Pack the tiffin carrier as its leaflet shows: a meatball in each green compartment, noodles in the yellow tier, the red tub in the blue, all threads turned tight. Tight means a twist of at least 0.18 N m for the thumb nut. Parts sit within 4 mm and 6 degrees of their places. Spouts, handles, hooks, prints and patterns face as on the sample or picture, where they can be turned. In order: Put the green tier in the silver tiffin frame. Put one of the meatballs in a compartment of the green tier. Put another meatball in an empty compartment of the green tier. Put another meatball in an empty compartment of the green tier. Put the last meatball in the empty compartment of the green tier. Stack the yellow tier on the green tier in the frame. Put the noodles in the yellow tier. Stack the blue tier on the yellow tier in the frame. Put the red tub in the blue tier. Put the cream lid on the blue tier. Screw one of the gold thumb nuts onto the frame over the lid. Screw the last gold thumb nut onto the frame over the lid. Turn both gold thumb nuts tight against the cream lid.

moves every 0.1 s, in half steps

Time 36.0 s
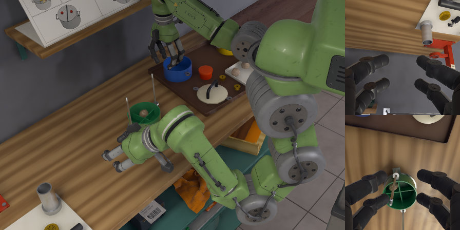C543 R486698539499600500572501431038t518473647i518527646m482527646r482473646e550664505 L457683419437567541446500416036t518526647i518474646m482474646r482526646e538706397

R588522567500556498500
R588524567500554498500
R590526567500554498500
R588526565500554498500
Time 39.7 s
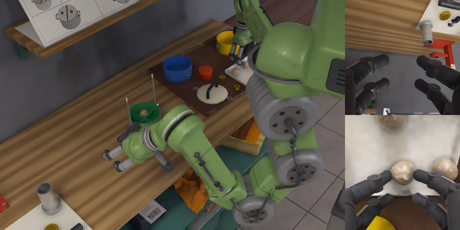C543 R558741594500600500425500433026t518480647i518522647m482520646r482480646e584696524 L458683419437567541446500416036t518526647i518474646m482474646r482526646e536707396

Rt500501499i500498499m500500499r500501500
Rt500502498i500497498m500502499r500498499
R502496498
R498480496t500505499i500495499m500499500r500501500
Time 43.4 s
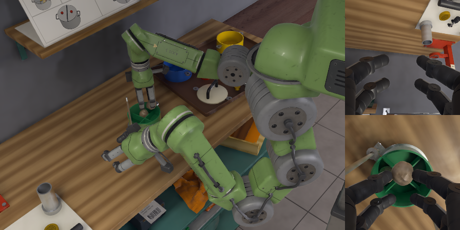C543 R464725516500600500522500402024t518480647i518520646m482518646r482482646e537678496 L457683419437567541446500416036t518526647i518474646m482474646r482526646e536707396

R506512500
R506526500
R504534500
R504536500
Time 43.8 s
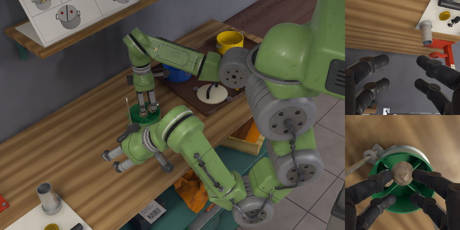C543 R465730516500600500522500402024t518480647i518520646m482518646r482482646e538680496 L457683419437567541446500416036t518526647i518474646m482474646r482526646e536707396

R504536500
R504532500
R502524500
R502516500
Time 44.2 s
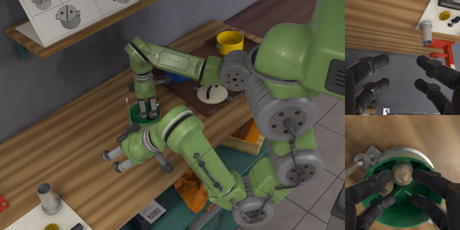C543 R465737516500600500522500402024t518480647i518520646m482518646r482482646e539682496 L457683419437567541446500416036t518526647i518474646m482474646r482526646e536707396

hold
R504500500
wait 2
Ri500497499
Rt500501500i500499500
Rt500499500i500501500m500501500r500499500
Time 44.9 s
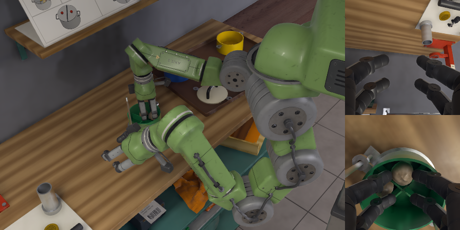C543 R465738516500600500522500402025t518479647i518520646m482518646r482482646e539682496 L457683419437567541446500416036t518526647i518474646m482474646r482526646e536707396

Rt500498500i500502500m500502500r500498500
Rt500498500i500503500m500503500r500497500
Rm500502500
hold
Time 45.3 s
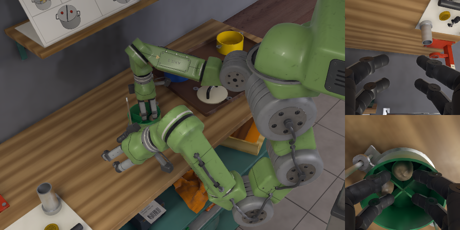C543 R465738516500600500522500402028t518477647i518521646m482520646r482480646e539682496 L457683419437567541446500416036t518526647i518474646m482474646r482526646e536707396

R502488500
R502478500
R502474500r500499500
R504476500i500499500m500501500r500498500
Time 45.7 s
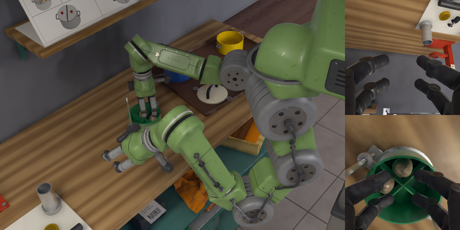C543 R465734516500600500522500402029t518477647i518523646m482520646r482479646e539682496 L457683419437567541446500416036t518526647i518474646m482474646r482526646e536707396

R502484500i500500501m500502501
Ri500499500
R502498500
Ri500500499
R504494500t500498499i500503500m500503500r500497500
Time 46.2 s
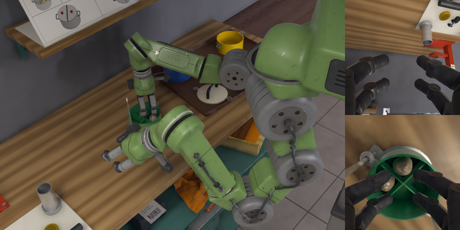C543 R465733516500600500522500402029t518477647i518522646m482522646r482478646e539681496 L457683419437567541446500416036t518526647i518474646m482474646r482526646e536707396

R504478500t500496499i500505500m500505500r500495500
R502458500
R502430500t500497500
R504408500
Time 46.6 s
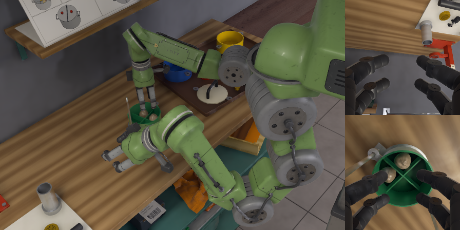C543 R465722516500600500522500402037t518473646i518527646m482527647r482473646e538678496 L457683419437567541446500416036t518526647i518474646m482474646r482526646e536707396

R504394502
R508390504500502500500
R524396513500514500500
R543406521500528498500
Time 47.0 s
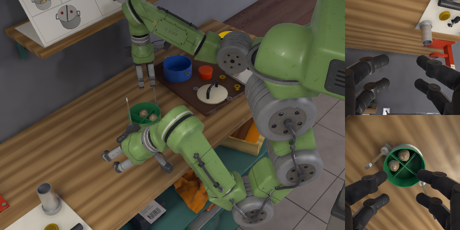C543 R467700518499600500515501401038t518473646i518527646m482527647r482473646e537667497 L457683419437567541446500416036t518526647i518474646m482474646r482526646e536707396

R567432536498544498500
R587460547498558498500e572442510 Le498502500
R597488553500564498500
R598506555500564498500
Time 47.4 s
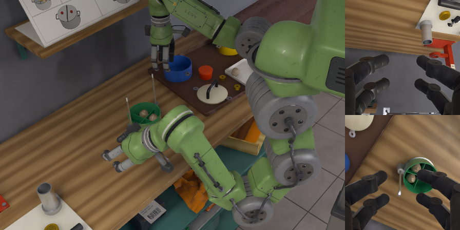C543 R485693527499600500474500403038t518473646i518527646m482527647r482473646e550657499 L457683419437567541446500416036t518526647i518474646m482474646r482526646e536707396

R597524553500564498500
R595532553500566498500e568522506 Le498502500
R595536553498566498500
R595538551498566498500
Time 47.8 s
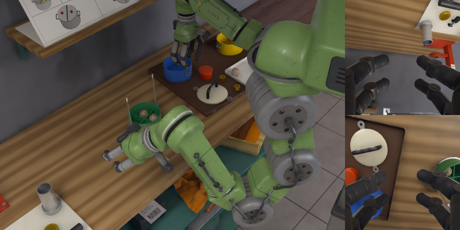C543 R504699539499600500433499426038t518473646i518527646m482527647r482473646e565663500 L457683419437567541446500416036t518526647i518474646m482474646r482526646e536707396

R593538551500564498500
R593538551500564498500
R591538551500564498500
R591538549500564498500
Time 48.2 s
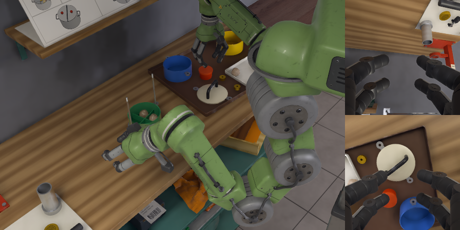C543 R524708550499600500406499465038t518473646i518527646m482527647r482473646e576672501 L457683419437567541446500416036t518526647i518474646m482474646r482526646e536707396

R591538549500564498500
R591538549500564498500e538534501
R591538551500564498500e536526501
R593538551500562500500e532522501 Le500498500
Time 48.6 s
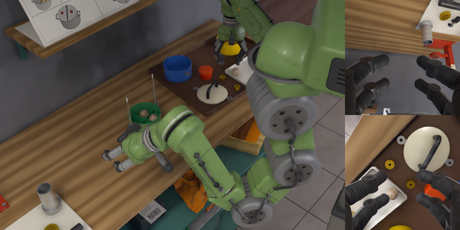C543 R543716560499600499401500512038t518473646i518527646m482527647r482473646e584679501 L457683419437567541446500416036t518526647i518474646m482474646r482526646e535707396

R591536549500562500500e530518503
R591534549502564498500e526516505
R591536549502564498500e524512509
R589536549500564498500e522512513
